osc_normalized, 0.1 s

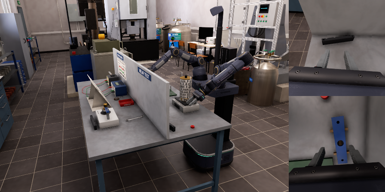R 629 -138 102, 2 7 -100, 100 -3 1, 65. L 503 399 179, 82 -7 -57, -8 -100 0, 40. Base. Camera 1308 1755 848, -29 -89 -36, -95 32 -4

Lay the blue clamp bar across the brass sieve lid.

[0.020, -0.010, -0.017, -0.025, 0.013, 0.023, -0.19, 0.000, 0.000, 0.000, 0.000, 0.000, 0.000, 0.28, 0.000, 0.000, 0.000]
